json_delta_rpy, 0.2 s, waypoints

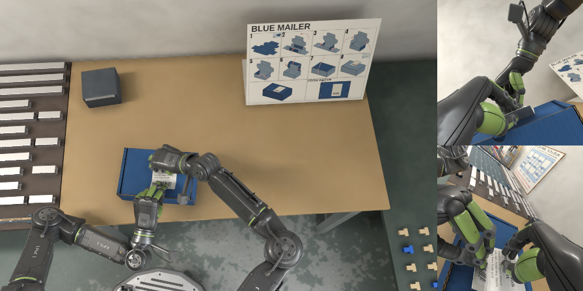R 521 18 99, 6 26 -96, 20 94 26, 6, tips 15 37 124, 24 58 125, 6 59 125, -10 41 66, -22 39 60. L 463 -2 102, 90 -9 -43, -44 -15 -88, 0, tips 15 -40 124, 24 -50 125, 6 -52 124, -10 -43 56, -22 -41 51. Base. Camera 194 -231 1290, 34 7 -94, 19 -98 0

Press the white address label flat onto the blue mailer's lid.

{"right": {"position": {"x": -1.1, "y": -0.9, "z": -10.2}, "rotation": {"roll": -0.2, "pitch": 0.2, "yaw": 0.1}, "grip": 0.09, "thumb": {"thumb_x": -0.4, "thumb_y": -2.3, "thumb_z": 0.6}, "middle": {"middle_x": 0.0, "middle_y": 0.1, "middle_z": 0.0}, "ring": {"ring_x": 0.0, "ring_y": 0.1, "ring_z": -0.1}, "little": {"little_x": 0.2, "little_y": 0.0, "little_z": 0.1}}, "left": {"position": {"x": -0.8, "y": -0.6, "z": 1.0}, "rotation": {"roll": -0.1, "pitch": -0.1, "yaw": -0.1}, "thumb": {"thumb_x": 2.1, "thumb_y": -10.1, "thumb_z": -3.1}, "index": {"index_x": -2.4, "index_y": 6.5, "index_z": -2.5}, "middle": {"middle_x": -0.9, "middle_y": 3.7, "middle_z": -1.6}, "ring": {"ring_x": -0.1, "ring_y": -0.3, "ring_z": -0.2}, "little": {"little_x": 0.4, "little_y": 0.0, "little_z": 0.0}}}
